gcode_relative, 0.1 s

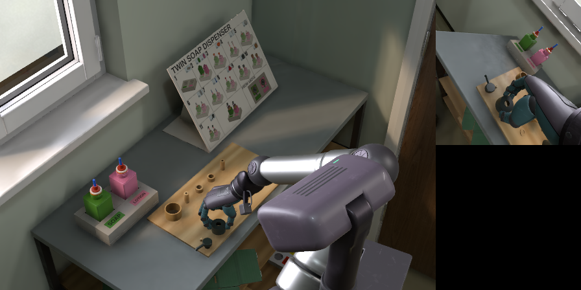R 364 -290 46, 0 0 -100, 96 27 0, 32, tips 15 21 124, 24 68 125, 6 68 126, -10 42 57, -22 41 51. Base. Camera -155 716 1354, 34 -66 -67, -89 -45 -1

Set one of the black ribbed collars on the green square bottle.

G91 G1 X17.2 Y6.0 Z12.3 A0.0 B-0.1 C2.1 S17.1
